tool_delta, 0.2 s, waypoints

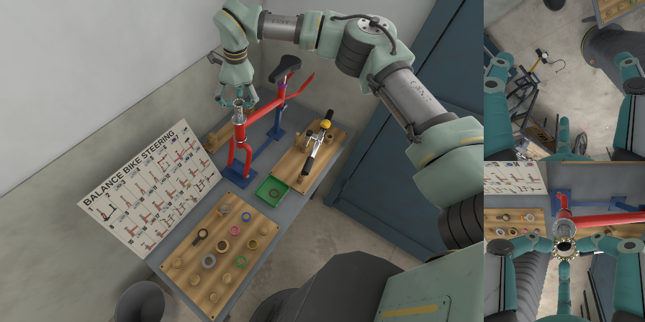R -27 516 566, 0 100 -1, 93 0 37, 35, tips 0 -25 133, 23 13 133, -22 13 133. L -305 303 -157, 0 100 0, 57 0 82, 142, tips 0 82 147, 71 -41 147, -71 -41 147. Base. Camera 897, -3 82 57, 100 3 0

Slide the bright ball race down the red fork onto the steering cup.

R499499506499501500485t500515491i479488485m521490486 L500500500 B500500500
